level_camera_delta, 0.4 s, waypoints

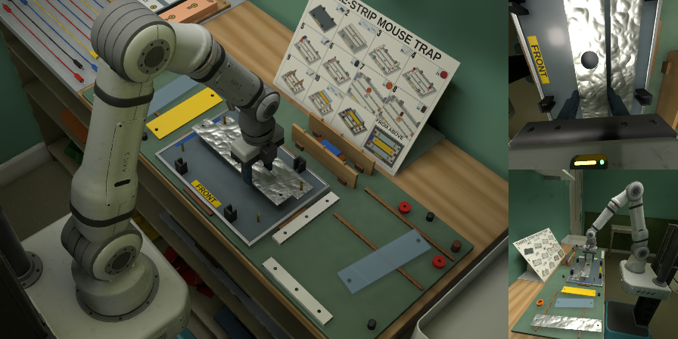R -1 1106 887, 0 100 0, 75 0 66, 49. Base. Camera 1181, -1 78 63, 100 1 0

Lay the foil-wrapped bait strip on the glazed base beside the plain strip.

R500509500500500500489 B500500500
